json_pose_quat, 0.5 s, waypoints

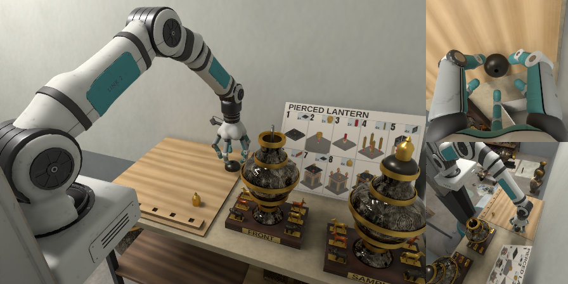R 698 -122 64, 0 -1 -100, 24 -97 1, 75, tips 0 -46 147, 44 -14 147, 27 37 146, -26 37 146, -44 -14 147. Base. Camera -187 -435 641, 80 36 -48, 38 -92 -5
{"arm": {"position": [0.698, -0.122, 0.064], "rotation": [0.004, 0.993, 0.120, -0.003], "gripper": 0.075, "thumb": [0.000, -0.046, 0.147], "index": [0.044, -0.014, 0.147], "middle": [0.027, 0.037, 0.146], "ring": [-0.026, 0.037, 0.146], "little": [-0.044, -0.014, 0.147]}, "base": [0.000, 0.000, 0.000]}

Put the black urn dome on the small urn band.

{"arm": {"position": [0.697, -0.121, 0.025], "rotation": [0.000, 0.993, 0.120, -0.002], "gripper": 0.076, "ring": [-0.027, 0.037, 0.146]}}
